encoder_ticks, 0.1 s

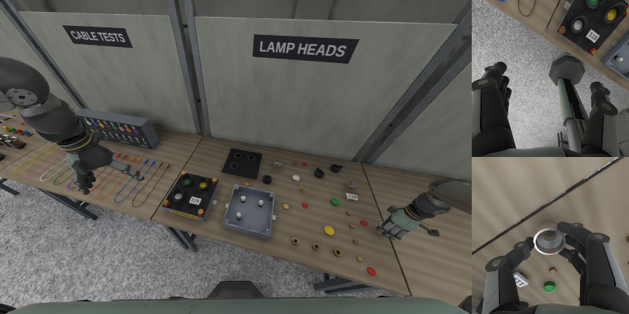R joints 66 73 -107 56 -52 15 -58, 387 -691 58, -1 0 -100, -74 67 1, 44, tips 0 -33 144, 23 20 147, 0 29 147, -23 18 147. L joints 149 63 -142 121 -81 22 -122, 425 379 391, -1 0 -100, 17 -98 0, 126, tips 0 76 145, 23 -74 147, 0 -74 147, -23 -74 147. Torso joints 924. Base. Camera 135 -2 801, 69 -1 -73, -1 -100 0
2804,2878,827,2691,1452,2216,1387,44,0,-33,144,23,20,147,0,29,147,-23,18,147,3743,2764,432,3419,1126,2297,658,126,0,76,145,23,-74,147,0,-74,147,-23,-74,147,924,0,0,2048

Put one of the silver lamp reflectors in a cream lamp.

2833,2908,849,2790,1418,2156,1428,29,0,-22,142,23,13,145,0,23,146,-23,12,145,3743,2764,432,3419,1126,2297,657,126,0,76,145,23,-74,147,0,-74,147,-23,-74,147,924,0,0,2048
